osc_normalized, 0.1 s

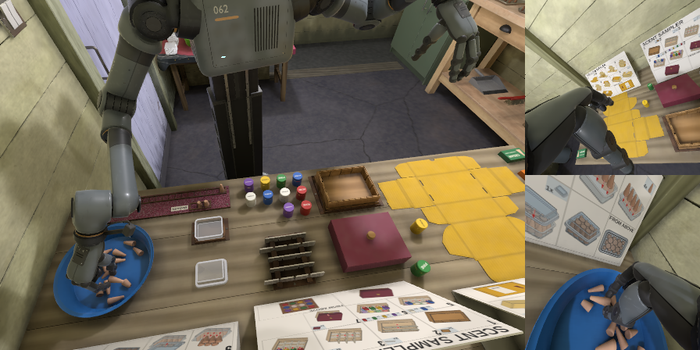R 473 -524 878, -2 2 -100, 73 -68 -2, 4, tips 17 31 123, 25 60 125, 6 43 70, -13 40 63. L 372 420 1226, 1 0 -100, -98 -17 -1, 96, tips 17 13 122, 29 -106 123, 6 -107 125, -18 -107 121. Base. Camera 796 -207 1551, -59 21 -78, 35 94 -1

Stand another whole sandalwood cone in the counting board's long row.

[-0.126, 0.075, 0.034, -0.007, 0.003, 0.042, 1.00, 0.000, 0.000, 0.000, 0.000, 0.000, 0.000, 0.000, 0.000, 0.000, 0.000, 0.000, 0.000, 0.000, 0.000, 0.000, 0.000, 0.000, 0.000, -1.00, 0.000, 0.000, 0.000, 0.000, 0.000, 0.000, 0.000, 0.000, 0.000, 0.000, 0.000, 0.000, 0.000, 0.000, 0.000]
